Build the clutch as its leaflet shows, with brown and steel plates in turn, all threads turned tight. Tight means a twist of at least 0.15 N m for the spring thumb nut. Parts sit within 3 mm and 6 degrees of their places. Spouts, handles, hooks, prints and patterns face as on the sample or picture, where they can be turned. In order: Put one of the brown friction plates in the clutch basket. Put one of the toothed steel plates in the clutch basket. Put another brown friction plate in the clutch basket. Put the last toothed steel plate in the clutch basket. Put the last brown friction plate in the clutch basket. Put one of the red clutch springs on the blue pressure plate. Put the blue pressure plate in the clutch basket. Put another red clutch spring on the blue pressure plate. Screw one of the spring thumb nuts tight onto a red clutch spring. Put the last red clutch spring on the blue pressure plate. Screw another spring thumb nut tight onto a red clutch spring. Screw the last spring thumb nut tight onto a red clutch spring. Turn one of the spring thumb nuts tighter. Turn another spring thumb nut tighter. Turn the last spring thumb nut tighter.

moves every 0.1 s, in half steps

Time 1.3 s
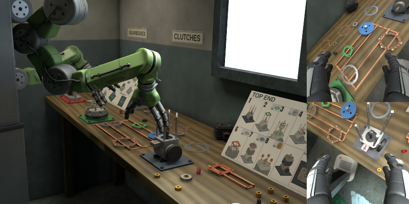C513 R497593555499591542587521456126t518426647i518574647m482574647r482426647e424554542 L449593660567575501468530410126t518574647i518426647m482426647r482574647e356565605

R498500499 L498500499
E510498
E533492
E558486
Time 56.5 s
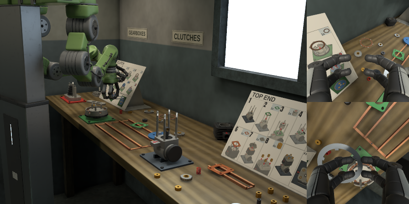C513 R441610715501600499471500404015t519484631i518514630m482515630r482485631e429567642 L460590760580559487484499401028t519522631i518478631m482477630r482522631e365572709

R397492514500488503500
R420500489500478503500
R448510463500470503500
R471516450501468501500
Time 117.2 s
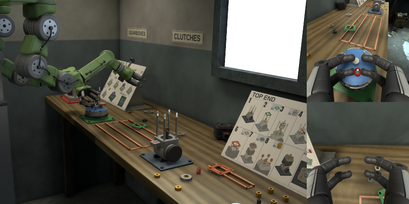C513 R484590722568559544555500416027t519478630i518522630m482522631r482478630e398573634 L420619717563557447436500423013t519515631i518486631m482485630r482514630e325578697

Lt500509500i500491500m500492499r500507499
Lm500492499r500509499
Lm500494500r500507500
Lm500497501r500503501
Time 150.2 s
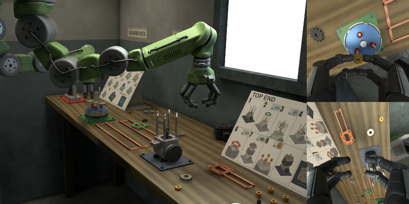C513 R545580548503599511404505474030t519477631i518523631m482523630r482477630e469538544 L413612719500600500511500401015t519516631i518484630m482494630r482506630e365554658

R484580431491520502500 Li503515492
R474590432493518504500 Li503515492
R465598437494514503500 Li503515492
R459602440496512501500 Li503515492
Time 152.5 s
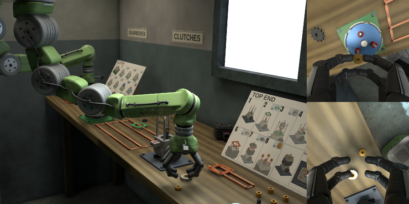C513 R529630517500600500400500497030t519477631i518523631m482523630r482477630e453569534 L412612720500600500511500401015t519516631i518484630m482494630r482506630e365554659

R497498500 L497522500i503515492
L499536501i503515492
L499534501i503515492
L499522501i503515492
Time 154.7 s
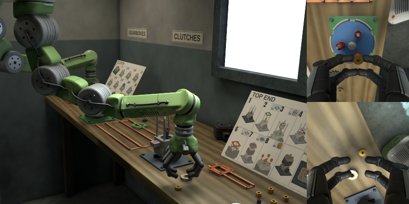C513 R529630517500600500400500497030t519477631i518523631m482523630r482477630e453569535 L415619724500600500411500454015t518516630i518484630m482494630r482506630e368558662

Li503514493
Li503515492
Lt500491495i502513494m500512493r500488493
Lt500496498i501506498m500506497r500494497
Lt500501500i500500501m500501500r500499500
Li500499500m500499500r500501500
Lt500502500i500498500m500498500r500502500
L496500501t500502499i500498499m500498499r500502499
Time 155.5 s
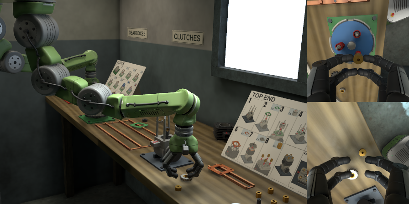C513 R529630517500600500400500497030t519477631i518523631m482523630r482477630e453569535 L415619724500600501410500456019t518518631i518483631m482493630r482507631e368558662

Lt500504499i500496499m500496499r500504499
Lt500506500i500492500m500487500r500513500
Lt500503501
Lt500500501i500497501
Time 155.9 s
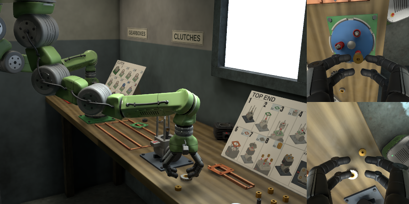C513 R529630517500600500400500497030t519477631i518523631m482523630r482477630e453569535 L415619724500600500410500455031t518523630i518476630m482483630r482517630e368558662

Lt500498500i500502500
Li500504500
hold
hold
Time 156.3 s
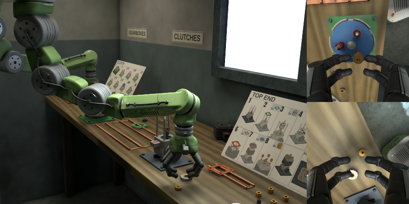C513 R529630517500600500400500497030t519477631i518523631m482523630r482477630e453569534 L415619724500600500410500455027t518521630i518478631m482479630r482521630e368558662

L484498506t500499500m500501500r500499500
L471498513500496500500t500495500i500505500m500505500r500495500e487506506
L464500511499476499500e483508502
L464500502499452499500t500496500i500501499m500505500r500495500e484510501
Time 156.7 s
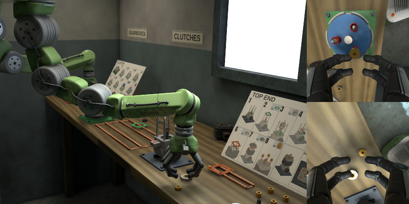C513 R529630517500600500400500497030t519477631i518523631m482523630r482477630e453569534 L411619726500600500414501450022t518518630i518480631m482483630r482517630e365559663

L471500494500440500500t500497500i500500499m500505500r500495500
L479500489500438500500m500505500r500495500
L485498486500438500500t500497500m500505500r500495500
L487500482500438500500t500497500m500505500r500495500
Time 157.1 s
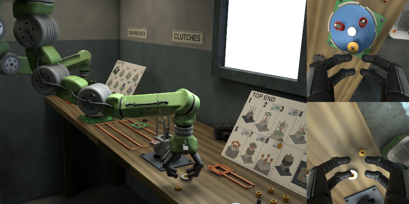C513 R528630517500600500400500497030t519477631i518523631m482523630r482477630e453569534 L406619724501600500443501418019t518514630i518480630m482488630r482512630e362560660

L488502460499440501500t500496500m500505500r500495500
L492502440499446501500t500496500m500505500r500495500
L503500446500462500500t500496500m500505500r500495500
L513500472t500497500
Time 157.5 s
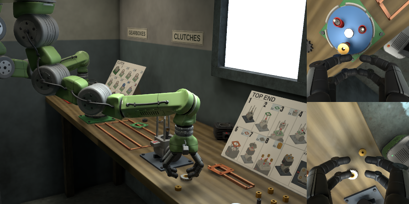C513 R528630517500600500400500497030t519477631i518523631m482523630r482477630e453569534 L405619715500600500477500403014t518510631i518480630m482493631r482507631e359562653

L512500511500510500500t500496500
L511500539499530499500t500496500
L517500552499542499500t500498500m500502499r500498499
L521498554500544500500t500496497i500507497m500510494r500490494
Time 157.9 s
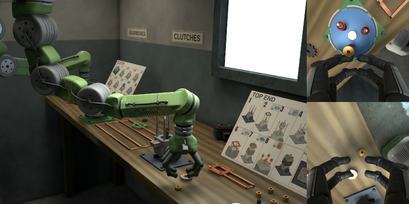C513 R528630517500600500400500497030t519477631i518523631m482523630r482477630e453569535 L407620720500600500463500407007t518506631i518482629m482494631r482507632e362560658

L527498548500544500500t500490491i500517491m500520485r500479485
L529496544500544500500t500484486i500527482m500529475r500471475
L540494539501542499500t501482485i500523484m500530473r500470473
L541494533501538499500t501485489i500518489m500527476r500473476
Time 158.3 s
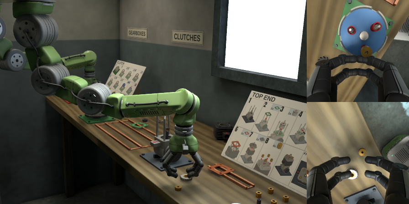C513 R528630517500600500400500497030t519477631i518523631m482523630r482477630e453569535 L413620730499600499437499423000t518502627i518491626m482495630r482505630e369554667

L517496522501520499500t500490494i500513492m500522482r500478482
L484498503501496499500t500495497i500509495m500516487r500484487
L453500475501466499500t500499499i500503499m500510492r500490492
L438498446501444499500t500503501i500497501m500504496r500496496
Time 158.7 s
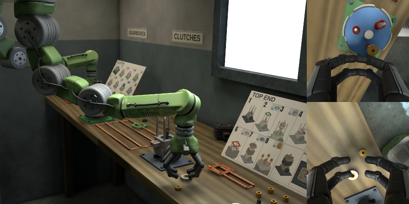C513 R529631517500600500400500497030t519477631i518523631m482523630r482477630e453569534 L413620731500600500437500422000t519501627i518490627m482495630r482505630e368554667

L446500419500430500500t500505502i500493503m500500499r500500499e453556427
L465498410500430500500m500500499r500500499
L494500433499452501500t500499499i500501499m500505496r500495496
L512502468499478501500t500489493i500516491m500516487r500484487
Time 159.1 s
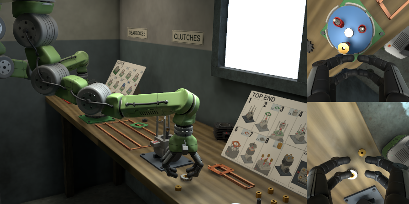C513 R528630517500600500400500497030t519477631i518523631m482523630r482477630e453569534 L405619715501600501476501403004t519506629i518485629m482494629r482507629e359563653

L515502511499508501500t500483486i500526481m500524477r500475476
L511502536497530500500t500485489m500524478
L514502549497542500500t500489492i500518488m500520483r500480483
L521500551500544500500t500493495i500513492m500515489r500485488
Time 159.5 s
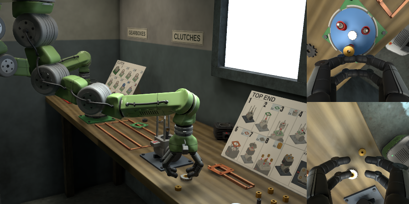C513 R528630517500600500400500497030t519477631i518523631m482523630r482477630e453569535 L407620720500600500463500407000t519501627i518489627m482495627r482506627e362560658

L528498547500544500500t500496497i500507496m500509493r500490493
L534498544501544499500t500495497i500509495m500512492r500488492
L542496541501544499500t500488491i500518487m500522483r500478482
L542496532501538499500t500485488i500522483m500526478r500474478
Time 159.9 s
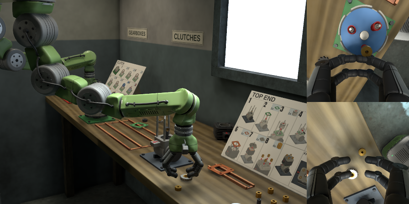C513 R528630517500600500400500497030t519477631i518523631m482523630r482477630e453569535 L413620730500600499436499423000t519502627i518490627m482495627r482505627e368554667

L517496519501518499500m500526479
L484498503503494500500m500527479r500473478
L453498475501466499500r500472478
L441498446500446500500i500523483m500527478r500472477
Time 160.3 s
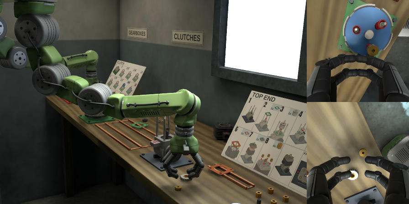C513 R529631517500600500400500497030t519477631i518523631m482523630r482477630e453569534 L413620731500600500438501422000t519501627i518489627m482495628r482505629e368554667

L446500419500432500500t499489491i500519487m500523482r500476481
L465500410500430500500t499492494i500514491m500519486r500481486
L492502432499450501500t500496497i500508495m500513491r500487491
L512502468t500500499i500502498m500507495r500493495
